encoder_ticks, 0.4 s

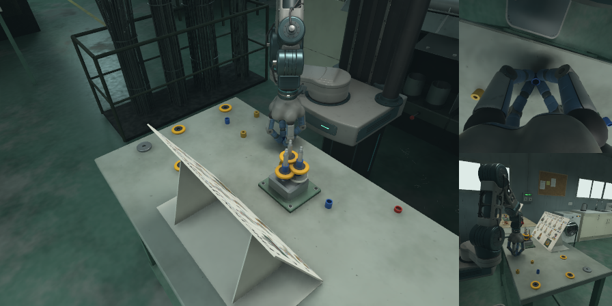R joints 63 -111 5 138 0 37 -13, 310 43 874, 0 0 -100, 50 87 0, 14, tips 0 -16 157, 17 0 157, 0 17 157, -16 0 157. Torso joints 573. Base. Camera 894 598 1503, -41 -64 -65, -80 59 -6
2767,790,2103,3621,2046,2465,1903,14,0,-16,157,17,0,157,0,17,157,-16,0,157,573,0,0,2048

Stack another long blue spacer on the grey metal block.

2765,792,2065,3605,2046,2520,1904,0,0,-9,154,8,0,152,0,6,152,-6,0,152,573,0,0,2048
